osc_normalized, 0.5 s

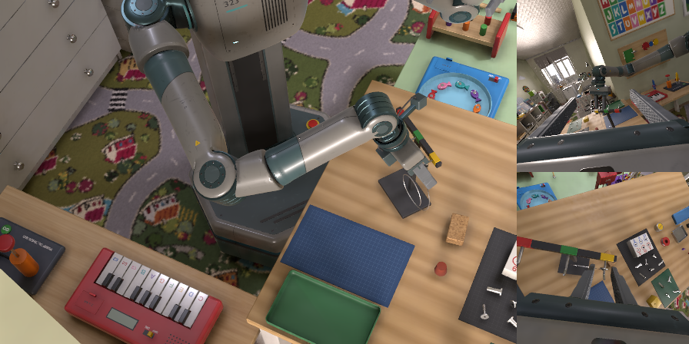R 622 165 207, 19 38 -91, 98 2 21, 39. L 391 368 422, 51 -86 -7, -84 -48 -24, 128. Camera 1266 -343 1597, -51 12 -86, 40 91 -11

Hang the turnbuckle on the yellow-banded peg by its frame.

[-0.027, -0.193, 0.152, 0.000, 0.000, 0.000, 0.40, 0.000, 0.000, 0.000, 0.000, 0.000, 0.000, -1.00]
